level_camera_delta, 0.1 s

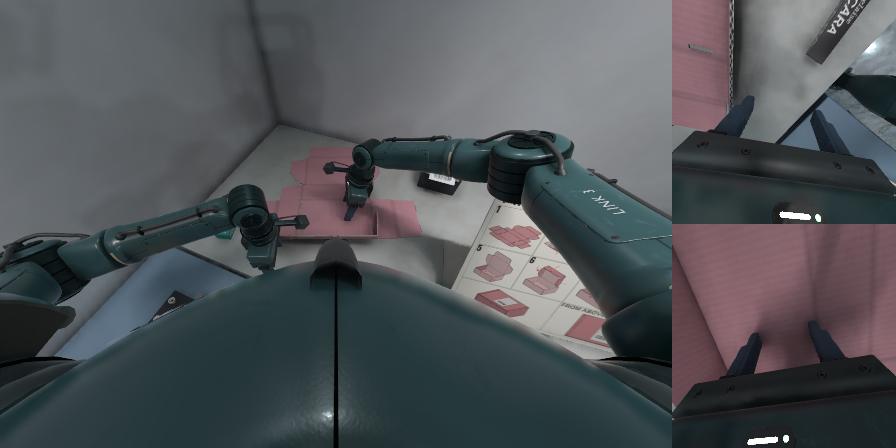R 35 553 438, -20 98 0, -2 0 100, 66. L -153 514 244, 0 100 0, 2 0 -100, 79. Base. Head 0 56. Camera 569, 0 83 56, 100 0 0

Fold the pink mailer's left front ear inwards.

R500517500501500500499 L486505524500500500500 B500500500
